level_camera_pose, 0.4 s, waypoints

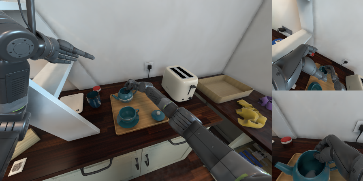R -87 489 644, -66 73 16, -9 -29 95, 2, tips 15 36 124, 21 52 126, 4 54 126, -13 54 122, -28 54 110. L -207 140 400, 56 55 63, 78 -9 -62, 96, tips 15 12 123, 21 -106 124, 4 -106 125, -13 -107 122, -28 -104 102. Base. Head -4 38. Camera 561, 0 62 78, 100 0 0
R478622411434573516491471595002t500500500i500500500m500500500r500500500l500500500 L448535350556555563578491438096t500500500i500500500m500500500r500500500l500500500 B500500500 E500500

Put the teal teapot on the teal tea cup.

R478611411434573516490471595000t500510497i499495498m501497498r500493500l500495500 L448535350555555563578492438096
